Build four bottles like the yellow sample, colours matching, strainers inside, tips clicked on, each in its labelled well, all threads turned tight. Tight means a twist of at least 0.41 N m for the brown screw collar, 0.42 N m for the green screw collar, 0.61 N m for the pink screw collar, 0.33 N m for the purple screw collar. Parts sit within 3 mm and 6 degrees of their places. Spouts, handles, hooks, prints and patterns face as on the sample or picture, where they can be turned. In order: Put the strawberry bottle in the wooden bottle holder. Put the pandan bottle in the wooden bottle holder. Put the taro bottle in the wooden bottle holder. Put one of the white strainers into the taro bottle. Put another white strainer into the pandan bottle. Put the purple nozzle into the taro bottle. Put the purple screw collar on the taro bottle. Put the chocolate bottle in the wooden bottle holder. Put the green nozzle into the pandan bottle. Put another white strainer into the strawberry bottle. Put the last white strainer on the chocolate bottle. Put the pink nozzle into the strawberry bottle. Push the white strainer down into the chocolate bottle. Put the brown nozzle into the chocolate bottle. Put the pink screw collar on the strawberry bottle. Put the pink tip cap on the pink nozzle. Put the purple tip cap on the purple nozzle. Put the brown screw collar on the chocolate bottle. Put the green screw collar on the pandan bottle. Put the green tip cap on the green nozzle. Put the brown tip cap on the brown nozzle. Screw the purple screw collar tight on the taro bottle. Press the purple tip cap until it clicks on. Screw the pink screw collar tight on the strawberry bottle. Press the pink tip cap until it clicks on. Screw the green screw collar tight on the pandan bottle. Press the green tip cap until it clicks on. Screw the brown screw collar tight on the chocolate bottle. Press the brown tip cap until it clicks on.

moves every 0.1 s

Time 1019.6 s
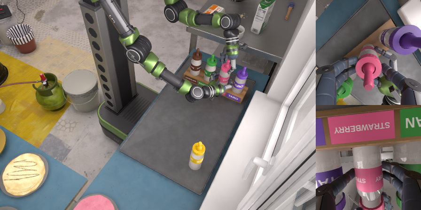C553 R586762490550520584414500551048t500468645i512533647m488533646e475705482 L587743491500600501518501402045t500533645i512471647m488470647e522711566

L500499500500566500500t500478493i500516495m500516495
L499499500499567500500t500482495i500514496m500515496
L500498500499567500500i500515496
L499498500499567500500t500484496i500513497m500514497
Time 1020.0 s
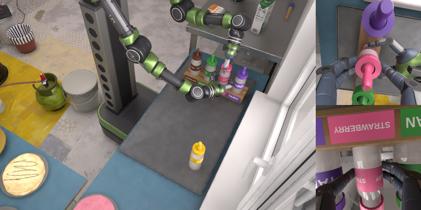C553 R586762490550521584414500551048t500468645i512533647m488533646e475706482 L587743491501600500447501415043t500531645i512471646m488471646e530707562

L499498500499556501500t500492499i500507499m500507499
L499498500500537501500t500499500i500501500m500501500
L499499500500508501500t500501500i500499500m500499500
L499499500500477500500t500502500i500497500m500497500
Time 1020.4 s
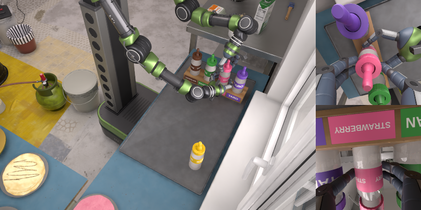C553 R586762490550521584414500551048t500468645i512533647m488533646e475706482 L587743491500600500419500442046t500533645i512470647m488470647e536702557

L499499501500453500500t500503500i500496500m500496500
L499499501500439500500
L499499501499435500500
L499499500499434500500
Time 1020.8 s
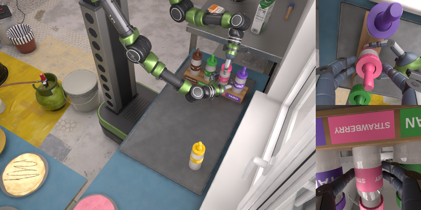C553 R586762490550521584414500551049t500467645i512533647m488533646e475705482 L587743491500600501463501407052t500536645i512467646m488466647e529707563

L499499500499434500500
L499499500499433500500i500498500m500498500
L498499500499444499500t500495500i500504500m500505500
L498499500499463499500i500505500
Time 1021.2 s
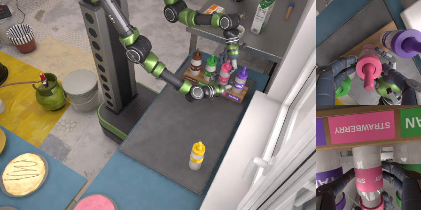C553 R586762490550521584414500551049t500467645i512533647m488533646e475705482 L587743491500600500539500408050t500535645i512467646m488467647e522711567

L499499499499481499500
Lt500496499i500502499m500502499
Lt500488497i500508498m500509498
Lt500480494i500514496m500515496
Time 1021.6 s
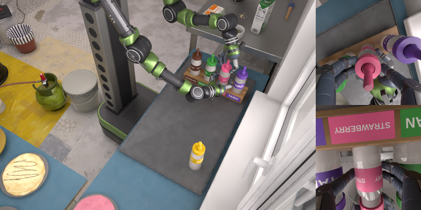C553 R586762490550521584414500551049t500467645i512533646m488533646e475705482 L587743491500600499549499413046t500532645i512470646m488469647e520711567

L498499501t500480494i500515496m500516496
Lt500479494i500517496m500518495
L498499501500504500500t500481495i500516497m500518496
L499499501500521500500m500517496
L499499501500540500500i500515497
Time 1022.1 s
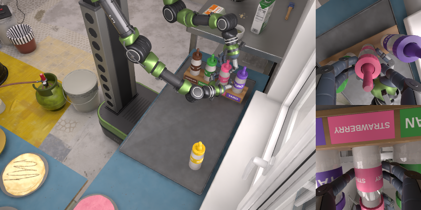C553 R586762490550521584414500551048t500467645i512533647m488533646e475705482 L587743491500600500544500410044t500531644i512471646m488470646e520711567

L499499501500556500500t500482496i500514497m500516497
L500499501500563500500m500515497
L500499500500566500500t500483496i500513497
L500499500500567500500i500512497m500514497
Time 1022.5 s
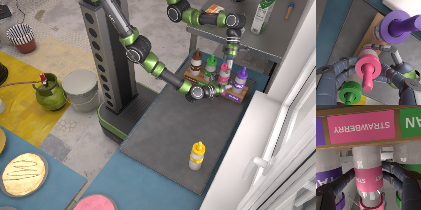C553 R586762490550521584414500551048t500468645i512533647m488533646e475706482 L587743491501600500482500402044t500531645i512471646m488470647e527709564

L499499500500567500500t500484496m500513497
L499499500500564500500t500488498i500509499m500510498
L499499500500548501500t500496499i500503499m500503499
L499499501500525501500t500501500i500499500m500499500
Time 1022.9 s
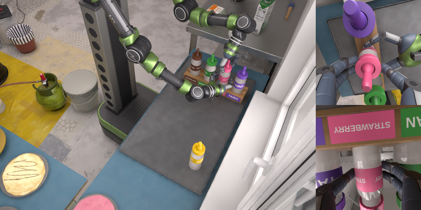C553 R586762490550521584414500551049t500467645i512533647m488533646e475706482 L587743491501600500423501436045t500532645i512471647m488470647e535703558

L499500501500492501500t500502500i500498500m500498500
L499499501500464500500t500503500i500497500m500497500
L499499501500445500500t500503500i500497500m500497500
L499499501499436500500i500497500m500497500
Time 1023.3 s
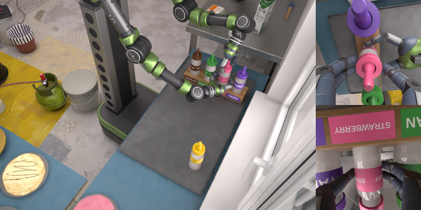C553 R586762490550521584414500551049t500467645i512533647m488533646e475706482 L587744491500600500439500421051t500536645i512468646m488467647e533705560

L499499500499434500500
L499499500499433500500
L498499500499434500500t500499500i500498500m500498500
L498499500499437499500t500496501i500504500m500504500
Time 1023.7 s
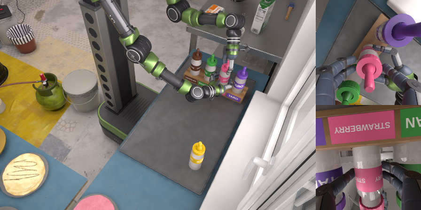C553 R586762490550521584414500551049t500467645i512533647m488533646e475705482 L587744492500600500499500400054t500537645i512466646m488466647e524710566

L498499499499453499500i500505500m500505500
L499499499499475499500t500499501
L499499500500508499500t500498500i500501500m500501500
L499499501500536500500t500491498i500505499m500505499
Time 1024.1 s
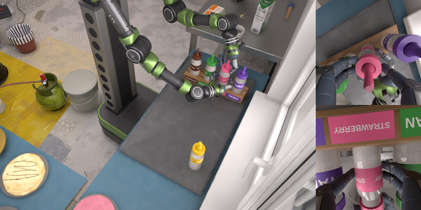C553 R586762490550521584414500551049t500467645i512533647m488533646e475705482 L587743491500600500544500410048t500534646i512470646m488469647e520711567

L500499501500556500500t500482495i500511497m500512497
L500499501500564500500t500479493i500515496m500515496
L500499500499567500500t500482495i500513497
L499498500499567500500t500482495i500515496m500515496
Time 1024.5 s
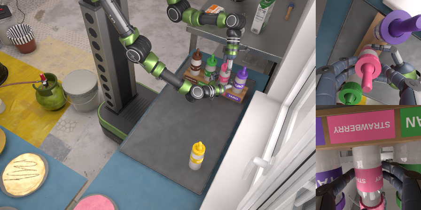C553 R586762490550521584414500551049t500467645i512533647m488533646e475706482 L587744492501600501481501402043t500531644i512471646m488470646e527709564

L499498500499567500500t500483496i500514497m500515497
L499498500500564500500t500487497i500511498m500511498
L499498500500547501500t500496499i500504499m500504499
L499499500500525501500t500501500i500499500m500499500
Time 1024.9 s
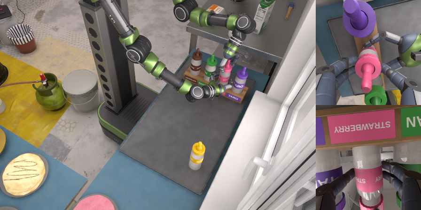C553 R586762490550521584414500551049t500467645i512533647m488533646e475706482 L587744491501600500427501432044t500531645i512471646m488470646e535703558

L499499500500492501500t500502500i500498500m500498500
L499499501500464500500t500503500i500496500m500496500
L499499501500444500500
L499499501499436500500
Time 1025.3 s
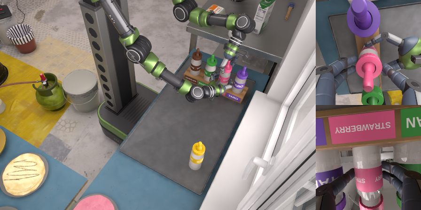C553 R586762490550521584414500551049t500467645i512533647m488533646e475705482 L587744491500600500433500426050t500535645i512468646m488468646e533705560

L499499500499434500500t500501500
L498499500499434500500
L498499500499434500500
L499499500499437499500t500497500i500504500m500504500
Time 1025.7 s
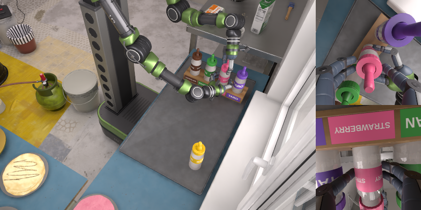C553 R586762490550521584414500551049t500467645i512533647m488533646e475705482 L587744492500600501499501400053t500536645i512467646m488466646e524710566

L499499499499453499500t500496500m500505500
L499499499499475499500t500496500
L499499500500508500500t500499500i500501500m500501500
L499499501500536500500t500491499i500506499m500507499
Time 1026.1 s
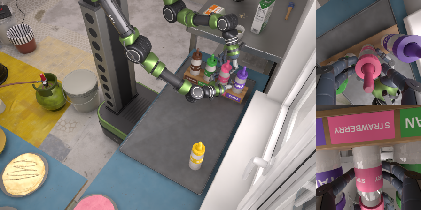C553 R586762490550521584414500551049t500467645i512533646m488533646e475705482 L587744491500600500546500411048t500534645i512470646m488469647e520711567

L499499501500555500500t500482496i500513497m500514497
L499499501500564500500t500478494i500516496m500516496
L499499500499567500500t500480494i500514496
L499499500499567500500t500480494i500515496m500516496
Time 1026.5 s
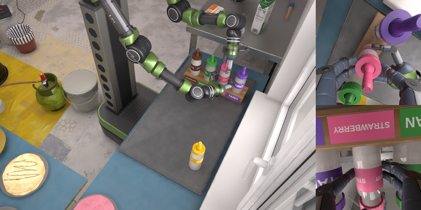C553 R586762490550521584414500551049t500468645i512533647m488533646e475706482 L587744492500600501491501400043t500532645i512472646m488471646e527709564

L500499500499567500500t500482496i500514497m500515497
L500498500499563500500t500483496m500514497
L499498500500546500500i500513497
L499498500500526501500t500484496m500513497
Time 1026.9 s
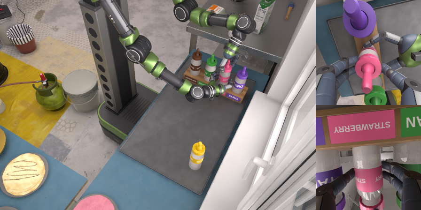C553 R586762490550521584414500551049t500467645i512533647m488533646e475706482 L587744491501600500427500432043t500532645i512472646m488471646e535703558

Lt500485497i500512498
Lm500512497
L499498501500501500500i500511498
Lt500486497
Lm500511498
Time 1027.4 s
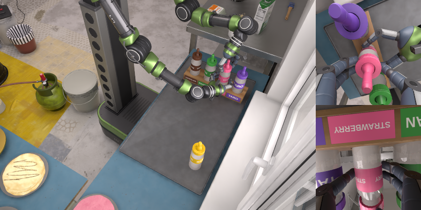C553 R586762490550521584414500551049t500467645i512533647m488533646e475706482 L587744491500600500418500443044t500532645i512471647m488471647e536702557

Lt500487497i500510498m500510498
L499499500t500493499i500505499m500505499
L499500500500502500500t500500501i500501500m500501500
L499500500500491500500t500502500i500499500m500499500
L499500501500471500500t500502500i500497500m500497500
L499500501500451500500t500503499i500496500m500496500
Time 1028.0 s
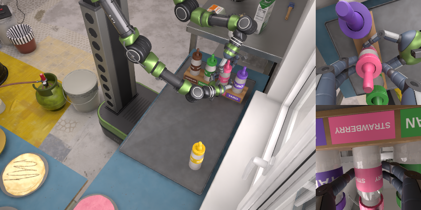C553 R586762490550521584414500551049t500467645i512533646m488533646e475705482 L587744491500600500423500436048t500535645i512470647m488469647e535703558

L499499501499440500500i500496500m500496500
L498499501499435500500t500502500
L498499501499434500500t500501500i500498500m500498500
L498499500499434500500t500499500i500497500m500498500
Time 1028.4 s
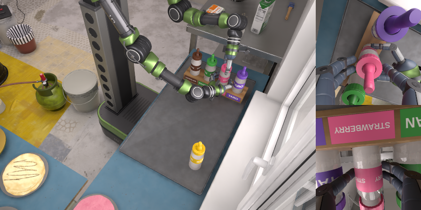C553 R586762490550521584414500551049t500467645i512533647m488533646e475705482 L587744492500600500490500400054t500537645i512466647m488466647e527709564

L499499500499434500500t500499500
L499499499499444499500t500495501i500505500m500505500
L499499500499462499500i500505500m500505500
L499499500499492499500t500495500m500505500
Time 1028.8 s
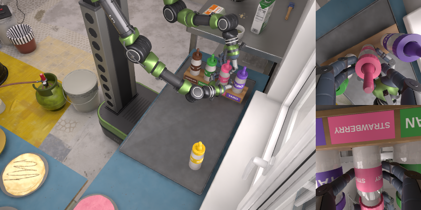C553 R586762490550521584414500551049t500467645i512533647m488533646e475705482 L587744491500600500546500411048t500534646i512469647m488468647e521711567

L499499501500524500500t500498500i500501500m500502500
L499500501500548500500t500490497i500507498m500507498
L499499500500561500500t500482495i500513497m500513497
L499499500500565500500t500479494i500514496m500515496
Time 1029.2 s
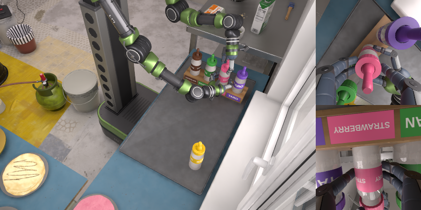C553 R586762490550521584414500551048t500468645i512533647m488533646e475705482 L587744491500600500499500400044t500531645i512471646m488470646e524710566

L499499500500566500500i500514497m500516497
Ri500481495m500479494 L499499500499567500500t500482495m500515497
L499498500499567500500t500483496i500513497m500514497
L499498500499557501500t500491498i500506499m500507499
